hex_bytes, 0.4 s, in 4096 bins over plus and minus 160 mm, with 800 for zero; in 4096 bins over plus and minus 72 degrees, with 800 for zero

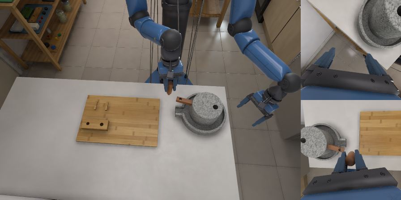R 65 689 421, 3 95 -30, -99 0 -11, 26. L 427 792 331, -31 94 -16, -44 0 90, 94. Base. Camera 883, -3 89 46, 100 3 0

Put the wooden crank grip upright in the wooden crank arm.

7FC5C583281A80E7ADFFF800800800800800800000800800800
